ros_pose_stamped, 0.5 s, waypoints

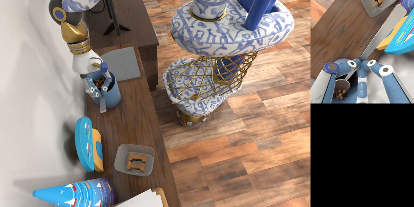R 567 298 155, -1 37 -93, 99 14 4, 0, tips 0 -12 145, 4 4 146, -6 4 146. Camera 441 669 633, -9 -50 -86, -97 24 -4
pose: {position: {x: 0.5674, y: 0.2981, z: 0.1553}, orientation: {x: -0.642, y: -0.742, z: -0.140, w: 0.129}}
gripper: {position: 0.0000}
thumb: {thumb_x: 0.0000, thumb_y: -0.0115, thumb_z: 0.1452}
index: {index_x: 0.0035, index_y: 0.0041, index_z: 0.1460}
middle: {middle_x: -0.0059, middle_y: 0.0035, middle_z: 0.1461}

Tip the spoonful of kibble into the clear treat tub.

pose: {position: {x: 0.5664, y: 0.3093, z: 0.1520}, orientation: {x: -0.650, y: -0.754, z: -0.078, w: 0.056}}
gripper: {position: 0.0371}
thumb: {thumb_x: 0.0000, thumb_y: 0.0146, thumb_z: 0.1272}
index: {index_x: -0.0287, index_y: -0.0168, index_z: 0.1123}
middle: {middle_x: 0.0274, middle_y: -0.0158, middle_z: 0.1131}
